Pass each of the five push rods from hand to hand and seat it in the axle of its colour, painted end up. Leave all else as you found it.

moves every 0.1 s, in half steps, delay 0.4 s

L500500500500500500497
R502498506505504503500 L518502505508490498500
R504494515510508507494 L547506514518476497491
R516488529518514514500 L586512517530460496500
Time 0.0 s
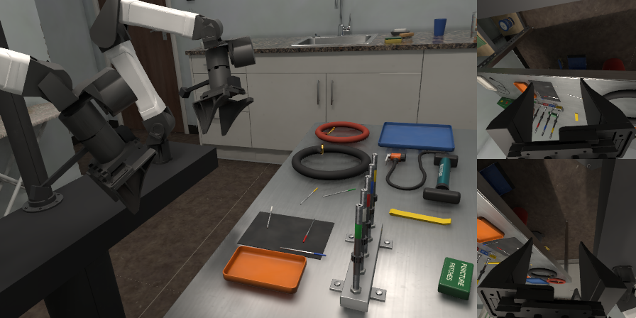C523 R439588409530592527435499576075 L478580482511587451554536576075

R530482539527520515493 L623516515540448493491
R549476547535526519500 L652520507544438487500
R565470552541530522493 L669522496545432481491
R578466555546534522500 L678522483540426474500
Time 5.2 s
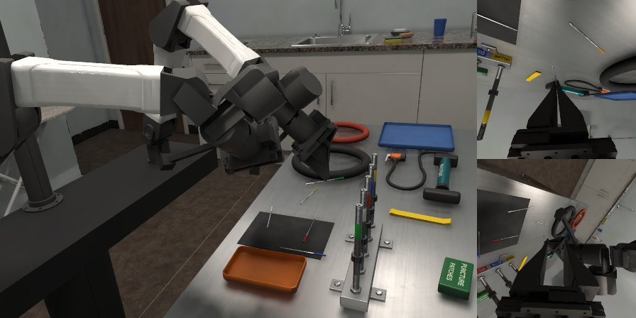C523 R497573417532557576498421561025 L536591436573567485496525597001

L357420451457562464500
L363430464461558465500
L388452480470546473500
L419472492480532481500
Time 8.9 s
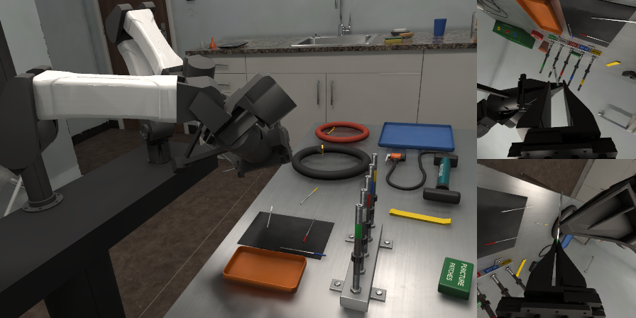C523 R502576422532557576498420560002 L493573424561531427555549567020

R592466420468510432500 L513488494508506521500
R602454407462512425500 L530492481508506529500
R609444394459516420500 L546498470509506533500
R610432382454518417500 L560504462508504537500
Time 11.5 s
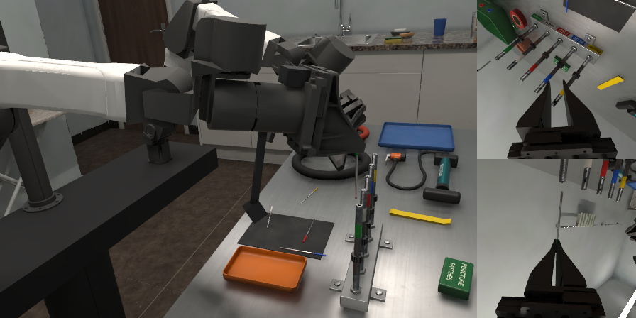C523 R538551365595523522479496598002 L540575412539558428526568569020

R506508500
R506514498500498500500
R506520500
R504520501501498502500
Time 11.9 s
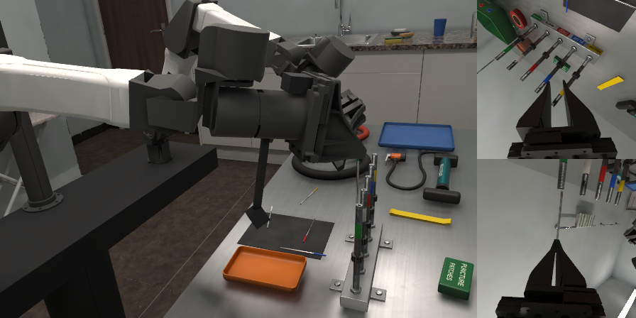C523 R539553366594524523477495597002 L540575412539558428526568569020

hold
hold
R498520501500500506500
hold
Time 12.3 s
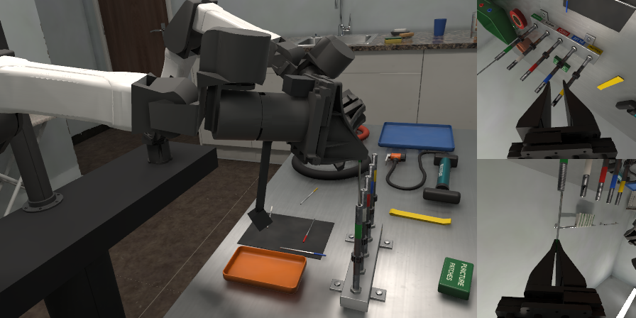C523 R540554366595522524477496597002 L540575412539558428526568569020

hold
R493506496500502506500
R488496493500504506500
R488492493
R488496495
R493508498
R497520497500502506500
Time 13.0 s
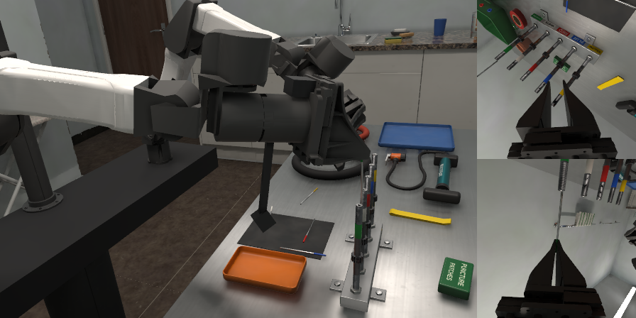C523 R540554366595522523477496597002 L540575412539558428526568569020

R499530496
R499536496500502508500
R499536496
hold
hold
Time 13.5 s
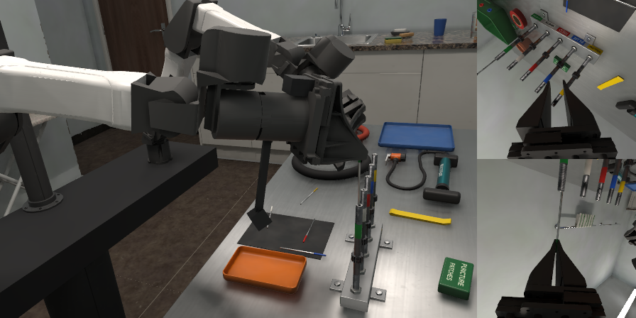C523 R539554366595523523478495597002 L540575412539558428526568569020

R495512497500502506500
R493494496499502502500
R493490496
R493494496
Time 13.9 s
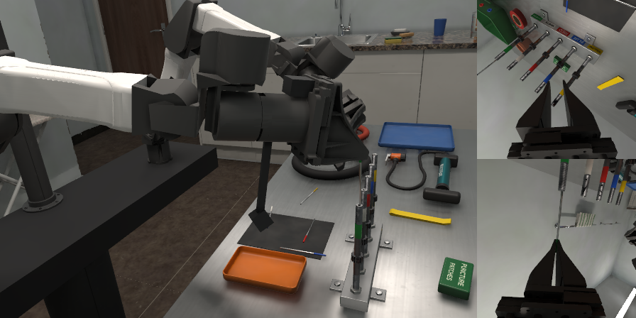C523 R540554365595522523478496597002 L540575412539558428526568569020

R495508497499502504500
R499520498500502506500
R500532500500502508500
R502538499
R501538498500502508500
hold
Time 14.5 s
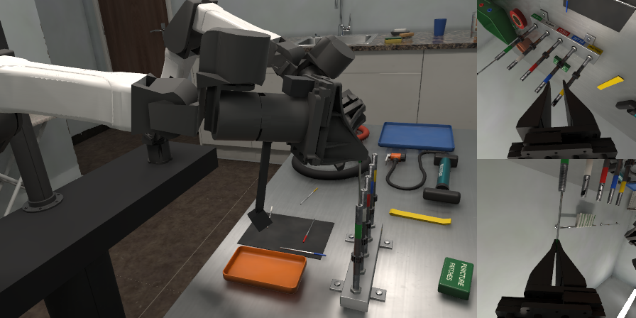C523 R539554365595523522478496597002 L540575412539558428526568569020

hold
hold
R494528502500498508500
R491542507499496511500
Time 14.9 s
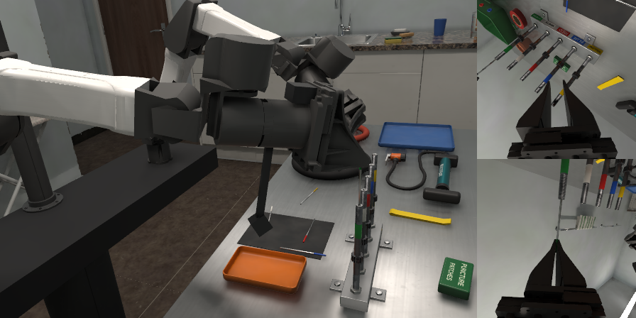C523 R540557365594525522478495597002 L540575412539558428526568569020

R490552507
R490562507
R491572505
R493576504
R492578502
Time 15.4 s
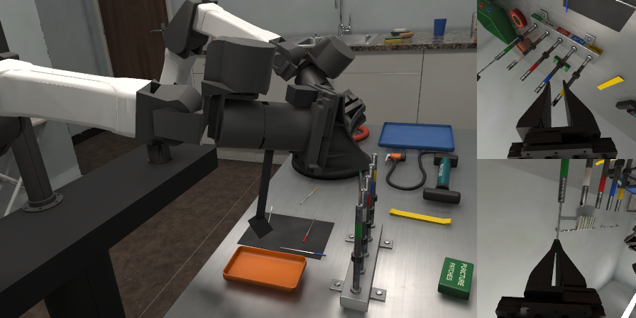C523 R540558366594525523478495597002 L540575412539558428526568569020

R492576502
R490570503
R490556503
hold
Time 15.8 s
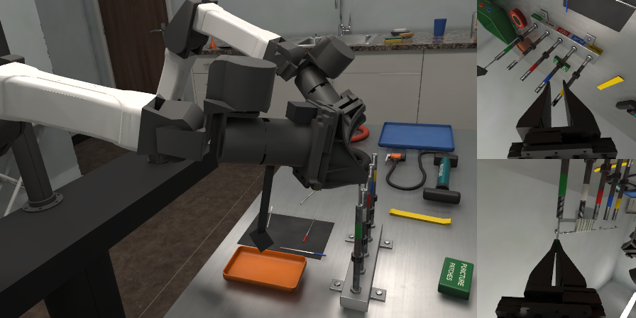C523 R540564366594525523477496597002 L540575412539558428526568569020

R490538503501498512500
hold
hold
R492524502500498508518
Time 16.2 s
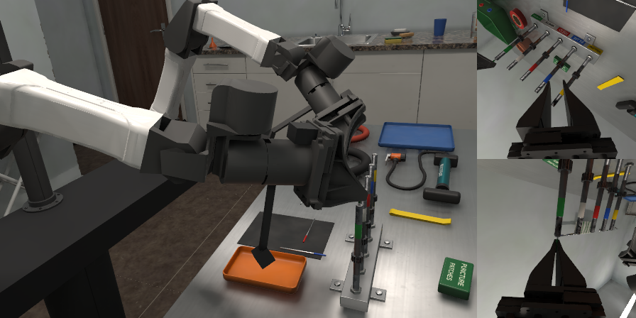C523 R540569366594525523477496597002 L540575412539558428526568569020

R496518501500498506500
R497516503499498504500
R499510502
hold
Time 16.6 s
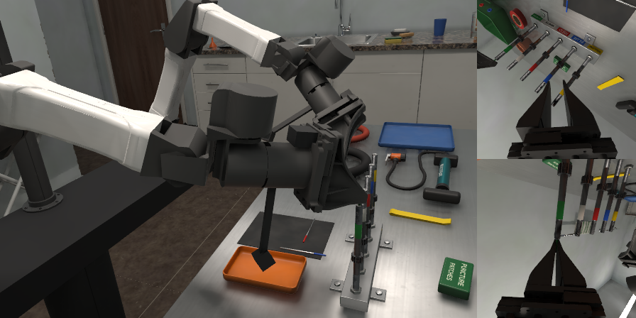C523 R540570366594525523477496597002 L540575412539558428526568569020

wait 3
R496494499499498498500 L481510505509518493500
R493480496498498494500 L466520512518534484500
R486470496496496493500 L450530522528552475500
R481456497490494488500 L438540530535564469500
R473456499483490484500 L431544536536572467500
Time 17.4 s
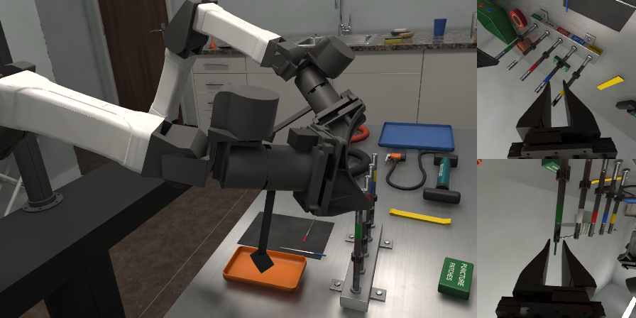C523 R539571366594526523477495597020 L540575412539558428526568569020

R464466506475486484500 L428546539538576466500
R464480521464482483500 L431544542538578466500
R468488534458478483503 L433542544538578466500
R477496544453478482500 L435544548540580466500
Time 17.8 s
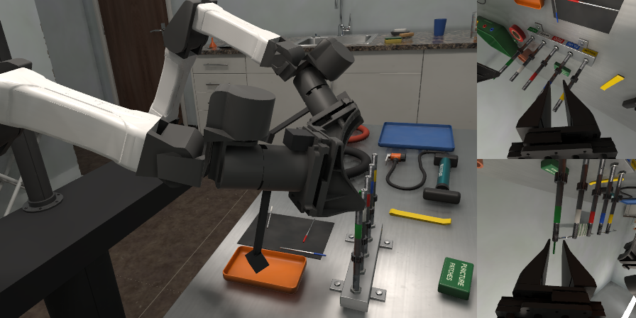C523 R537569365594526523477496597020 L535578414532562428545557569020

R484502552451478481500 L438548551542580465500
R487504556448478479500 L439546550542580465500
R487502556448478479500 L446544551542580465500
R487500558448478477500 L450542550541578468500
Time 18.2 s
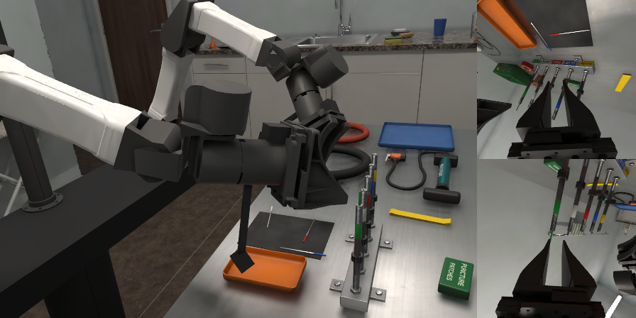C523 R531569368593526527470510595023 L527584418519570431573537557020

R488500560450478477503 L453542549539578468500
R486504562450478477500 L455538546537578471500
R486506562452478478500 L458534541536574471500
R487504558457480479500 L468534532531564477500
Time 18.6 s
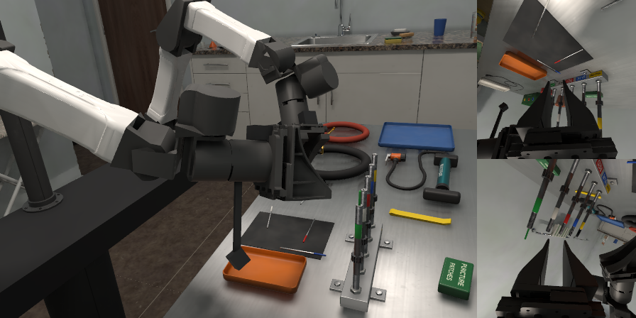C523 R527572378591527532460531586023 L518590423507580440593516532020

R488504553461480480500 L475538522526552480500
R489502543471484485500 L483538513
R492500529 L489536505510520493500
R496494516 L496528501
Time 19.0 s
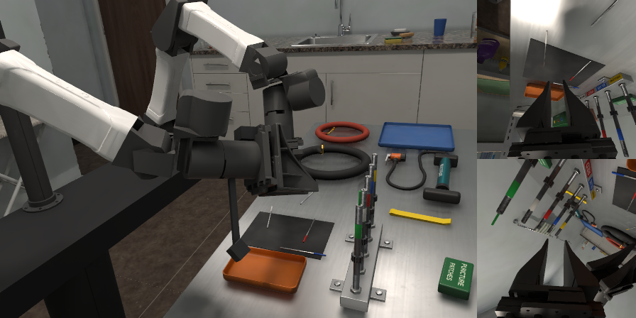C523 R524576388588529537453550573026 L511596428499588453600501500020

R500490506
R502488499
hold
L505506496499500498500
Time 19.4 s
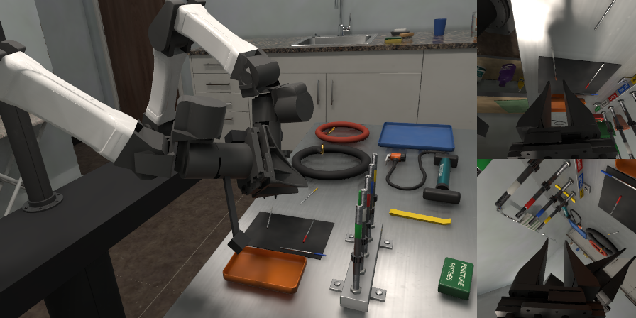C523 R522579395586530541450561561026 L507601430495592461598498483020

L510520483493500496500
L512534470488500495500
L506546476491500498500
L496546485495500504500
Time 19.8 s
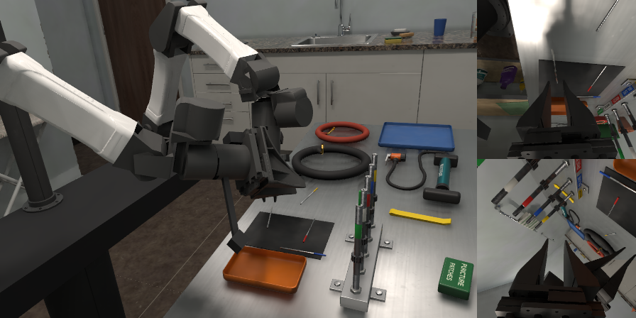C523 R521579396586530541450562560026 L507602430496592461598497482020

L491540496500500506500
L488532501
L492522500502498506500
hold
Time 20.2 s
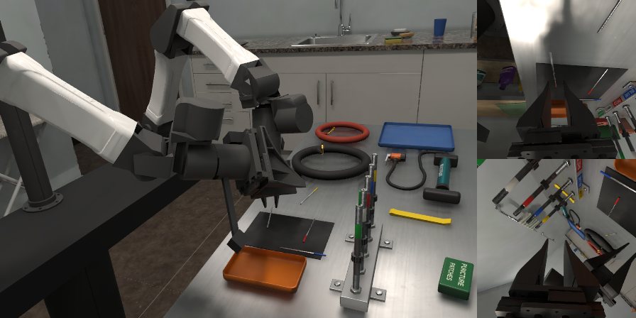C523 R521579396586530541450562560026 L508607428496591460598496481020

hold
L496510499499498502480
L496510499499500502500
hold
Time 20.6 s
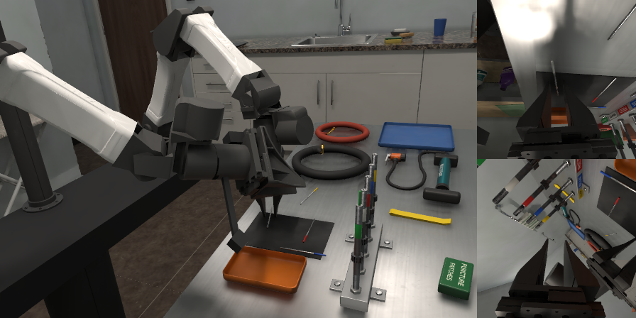C523 R521579396586530541450562560026 L507610428494592460598498481020

hold
hold
hold
R501486502492496492500 L490494507502496508500
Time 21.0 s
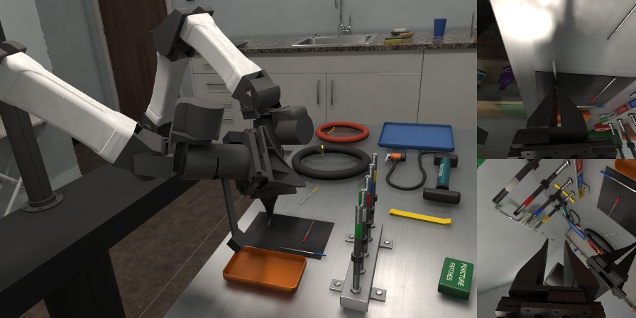C523 R521579396586530541450562560026 L507610428495592460598498482002

R498488507484492488500 L485480513503492512500
R493490519475486484500 L481468514504480520500
R486494531468482482500 L479460508502466529500
R480496539463478479500 L484454501502452537500
R477496542458478477500 L486452494502440543500
R473498543456476475500 L488454489501434548500
R469496546455476473500 L486456487502432551500
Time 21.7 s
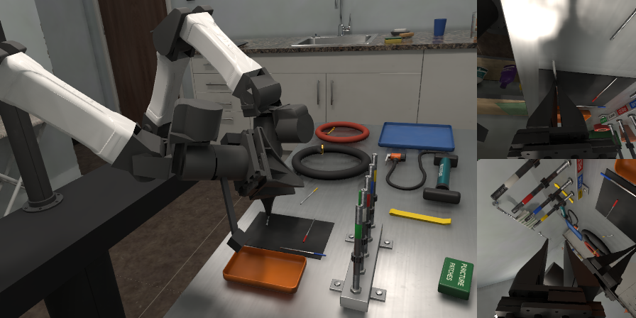C523 R520580398585530542449568553026 L507607429493592460599502487002

R468498549455474473500 L487456483505430553500
R467498551457474473500 L488456479505430555500
R465496553459474472500 L487456475505430555500
R466494555461474472500 L486458473505432553500
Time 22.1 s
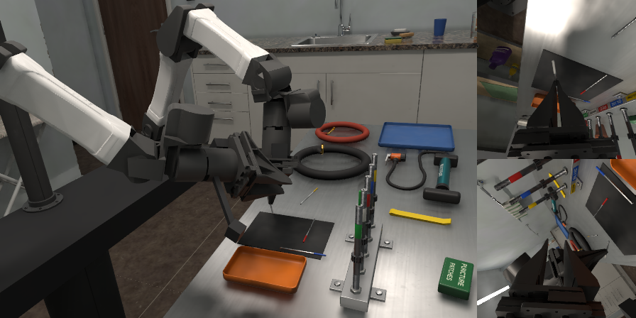C523 R515583405582533546449579534026 L508600427490589457598518513002

R468492557463474473500 L486460471505436553500
R469492552466476474500 L489464470503440549500
R475494543476482480500 L497472476503454539500
R482496530484488486500 L501480483501468527500
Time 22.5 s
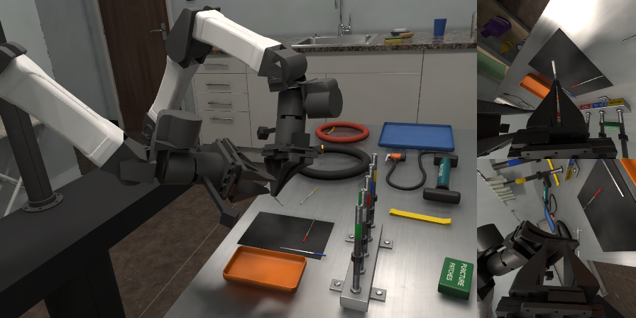C523 R508586413578535551453588512026 L510594423486587453584536541002

R490492517 L502488491
R498488507 L499494496
hold
hold
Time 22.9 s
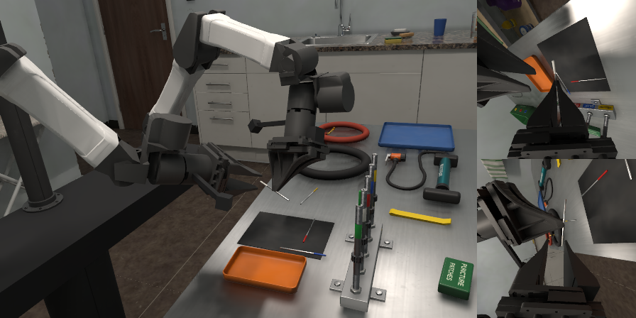C523 R503587421575537555459591495026 L511589419483585449565548559002

R514506504495502497500
R526522511494504500495
R535530519
R533534522497502503494
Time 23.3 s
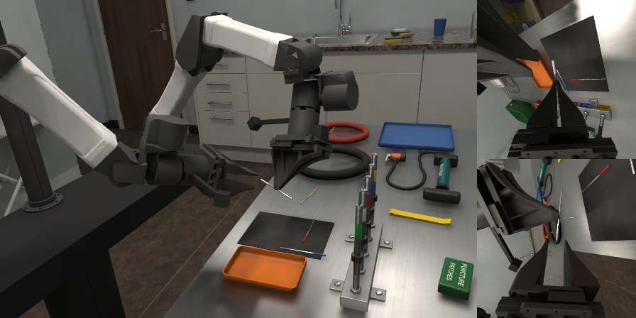C523 R503587422575537555460591493026 L511589419482584449562550561002

R524526518
R515516510
hold
R502510501
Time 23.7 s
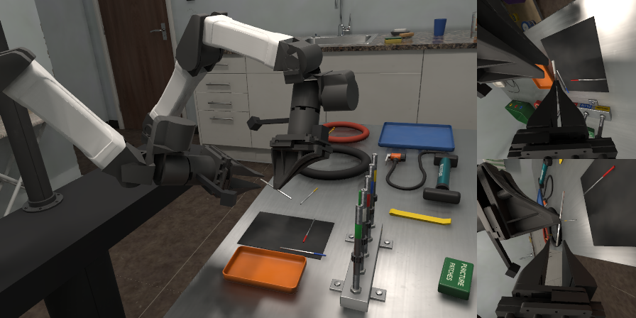C523 R507590424576537554461592493016 L511589419482584449561550561002

hold
R498510499499502502484
R498510499
hold
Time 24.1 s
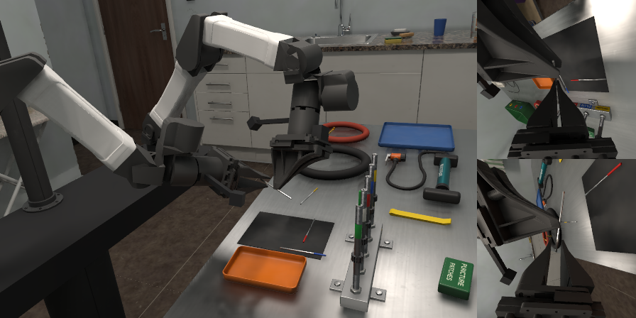C523 R509591426576537554461592493016 L511589419482584449561550561002

hold
hold
hold
L498500499499498502518
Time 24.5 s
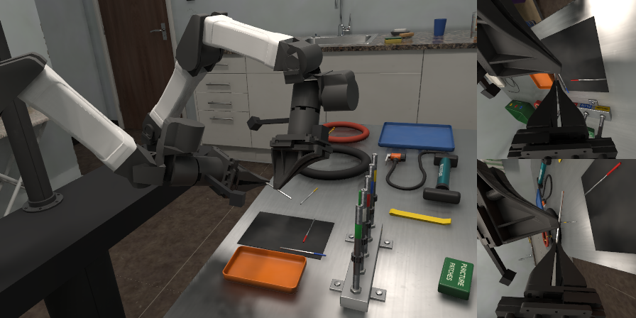C523 R509591426576537554461592493002 L511589419482584449561550561002

hold
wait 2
L499498496499498502500
hold
hold
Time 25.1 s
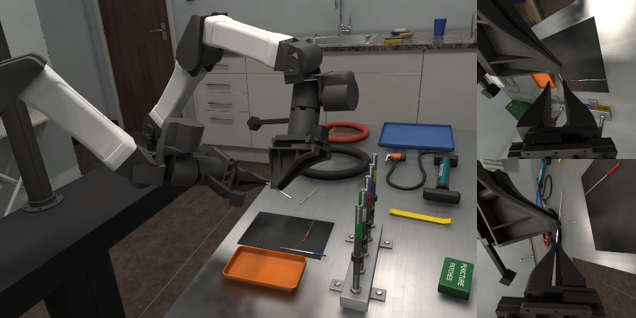C523 R509591426576537554460592493002 L511589419482584449561550561020

R498502494506502507500 L498492507501504502500
R499496490513504511500 L498486515500510500500
R501486475526512518500 L511484516495520491500
R504474462539518526500 L524484510490530480500
R515454444550526531500 L534488495482542466500
R528444432560532537500 L538490481477550455500
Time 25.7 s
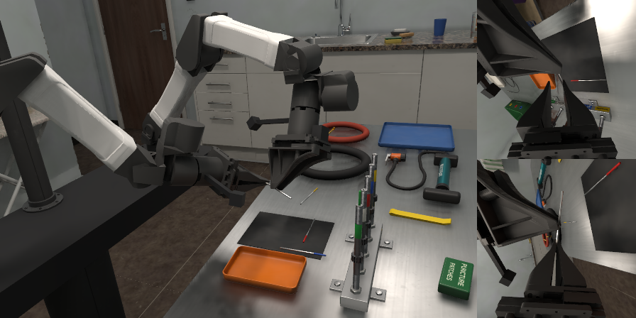C523 R509591425576537554460591494002 L511588419482584449561550561020

R541440426567536539500 L534494474475556449500
R553444425574538541500 L532494468474558445500
R557448422576538541500 L529494463474560445500
R559446421580540540500 L528496461475560443500
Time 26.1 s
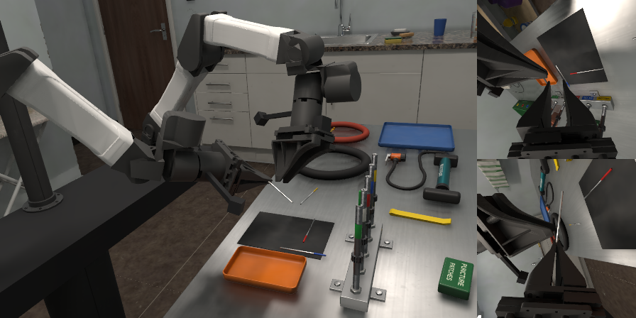C523 R512585418578534552452587515002 L515586420484584448574545549020

R557450422580540540500 L526498459477558442500
R555452422582540539500 L524498460481556441500
R557452422581540535500 L519494457482552443500
R557456422578540534500 L517492456484548444500
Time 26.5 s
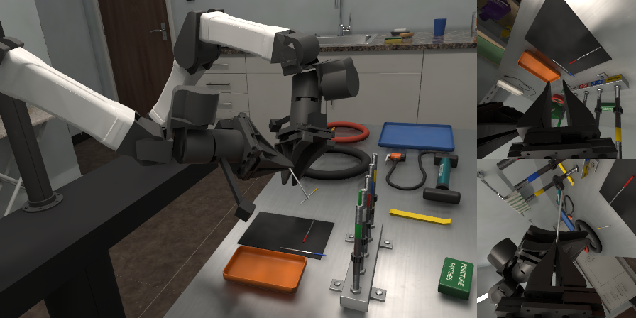C523 R523572405584527547449570550002 L517586416488581443592530524020

R550462428573538529500 L515490456485542448500
R542470436568536527500 L511490457486536452500
R533478441563532524500 L504488457486530456500
R530484444558530523500 L497486459487526462500
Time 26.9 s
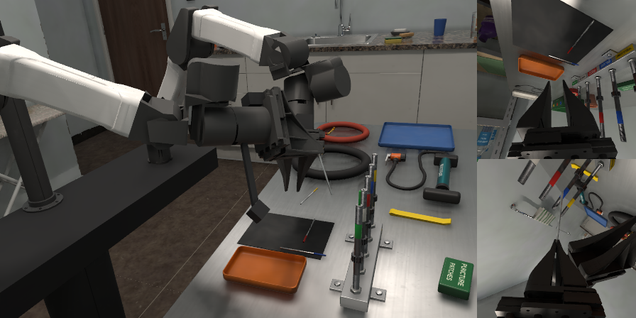C523 R533560391590520539456542580002 L518586411492579439600510499020

R527490449553526518500 L492486463489522468500
R525498456544522515500 L489486470491516476500
R517514466 L492490479495512483500
R512524478 L497492488497506490500
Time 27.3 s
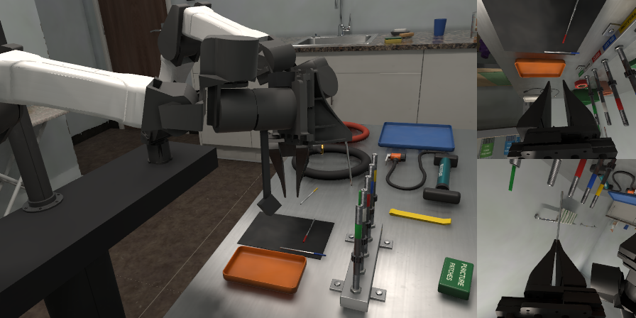C523 R541553381594516530468514594002 L516586406496577436598492483020

R507526488
R502522493
hold
hold
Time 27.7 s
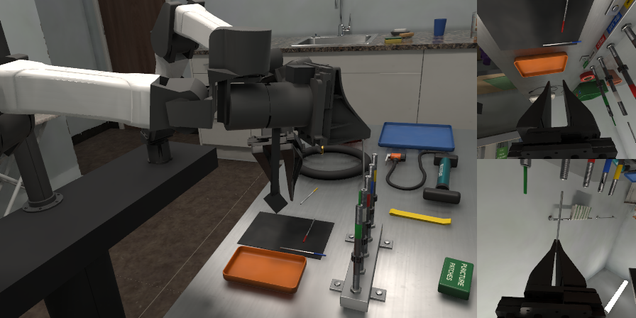C523 R544551376596515525475497597002 L513585403497575434596484477020

hold
R497510505501498504500
R494508510502494506500
hold
R496508507501496504500
R499518504
R501530504500498506500
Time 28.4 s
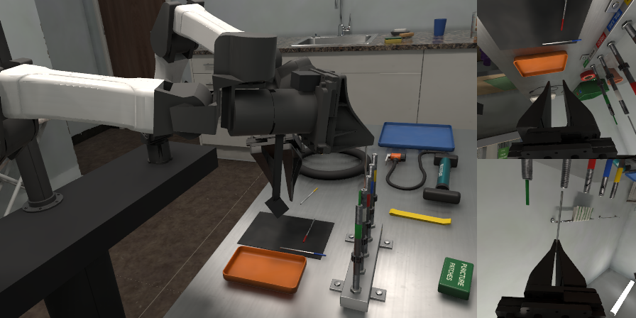C523 R545553375596516525476495597002 L513585403497575434596483477020

R503536503500498508500
R503536503
R501534502
hold
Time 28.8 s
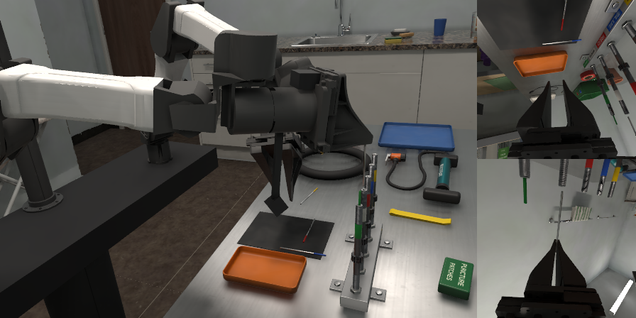C523 R544553376595517526474494596002 L513585403497575434596483477020

hold
R498512501500502506500
R498498499499502504500
R497494497501502502500
R497498497
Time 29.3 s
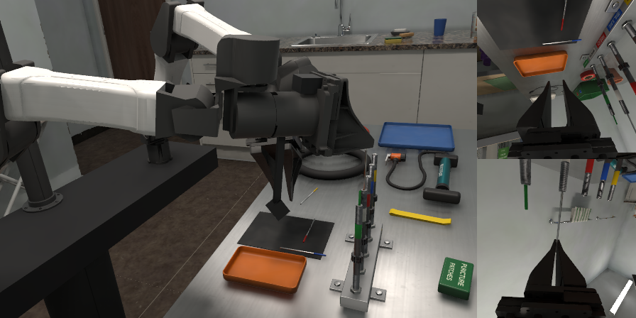C523 R545554376595517527474494596002 L513585403497575434596483477020

R498512499499502504500
R498524501
R501532502500502506500
R500538500500502508500
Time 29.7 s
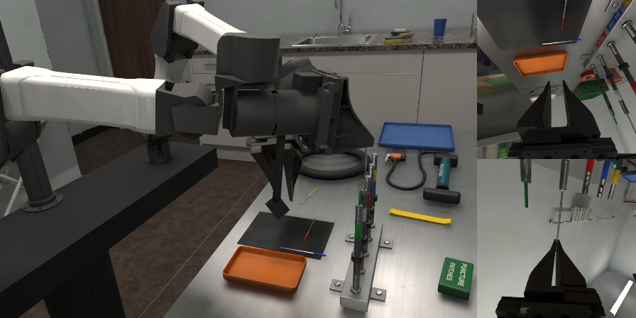C523 R545553376595517527474494596002 L513585403497575434596483477020

R500532500
hold
hold
hold
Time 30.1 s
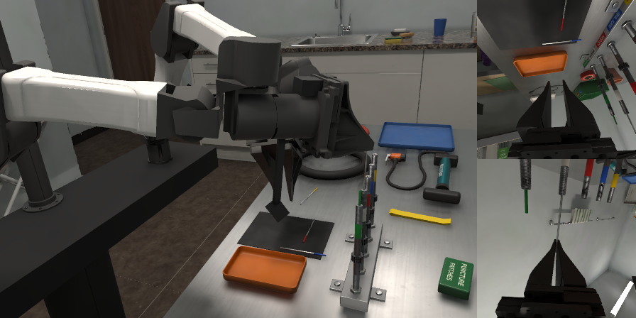C523 R545555376595518526474494596002 L513585403497575434596483477020

R496518501499502504500
R494520502497502503500
R493530504496502501500
R495538504
R497552503
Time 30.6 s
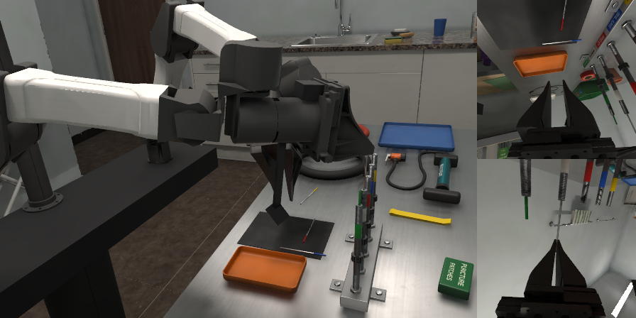C523 R545556376595519526475494597002 L513585403497575434596483477020

R499566502499500502500
R499568502
R499566502
R496564501
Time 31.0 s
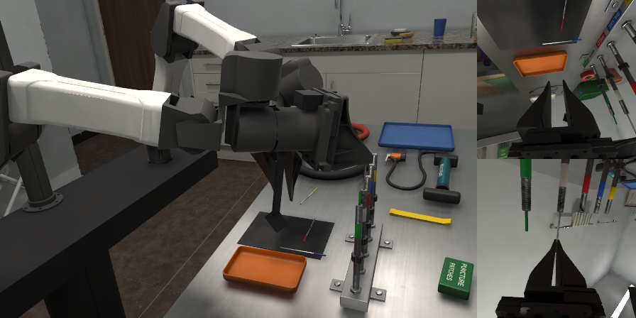C523 R544561377595519525476495597002 L513585403497575434596483477020

R496550501
R496536501
hold
hold
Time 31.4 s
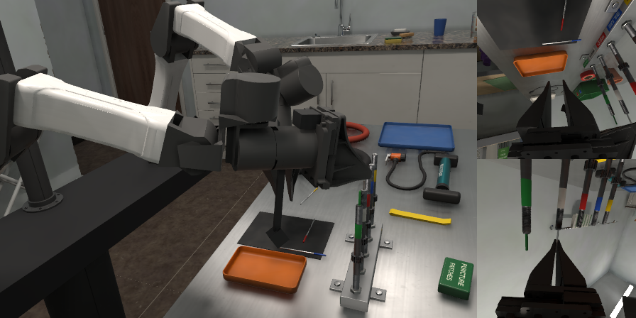C523 R544568377595518525476496597002 L513585403497575434596483477020

R493528504503498512500
R491526505506496513500
R491532505
R489538505
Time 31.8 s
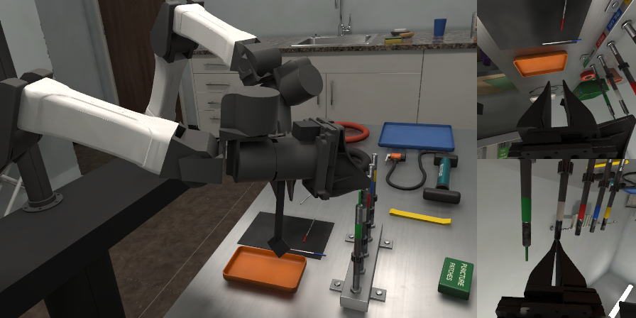C523 R545570377595517524476496597002 L513585403497575434596483477020

R489540505504496513500
hold
hold
R488542508502498516500
R486544508503498518500
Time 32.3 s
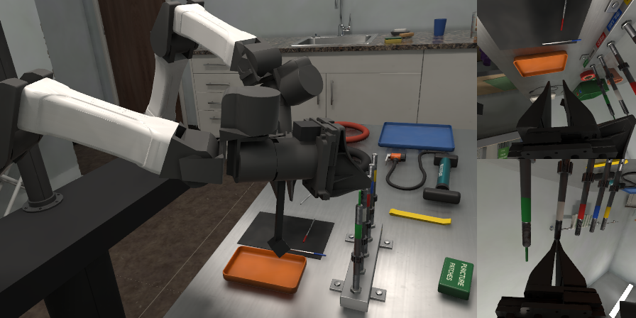C523 R544570376595517525476495597002 L513585403497575434596483477020

R486548508
R487552506
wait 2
R491532505503498512518
R497516505504498505500
R499508504
R501496504
hold
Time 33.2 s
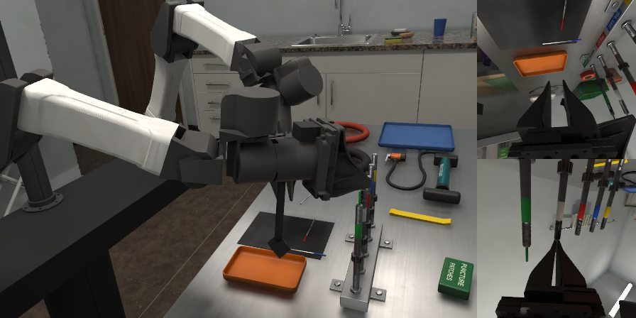C523 R544571377595518525475495597013 L513585403497575434596483477020

hold
hold
hold
R496480499501500496500 L499510513503510503500
